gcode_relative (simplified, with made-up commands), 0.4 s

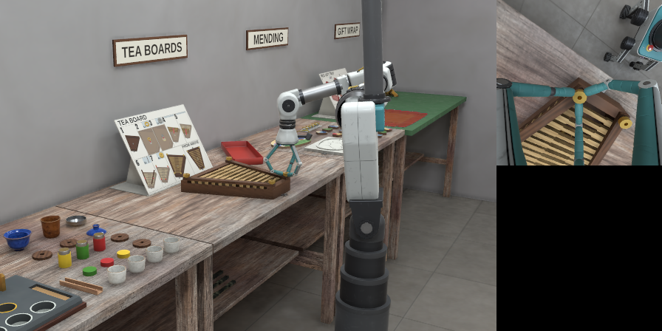R 318 -475 39, 0 0 -100, 24 97 0, 19, tips 0 -15 166, 14 8 167, -15 8 166. Base. Camera -27 1684 687, 21 -94 -26, -97 -22 1

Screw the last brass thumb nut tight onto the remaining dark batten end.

G91 G1 X0.0 Y0.7 Z0.0 A-0.2 B0.2 C-35.5 S3.8
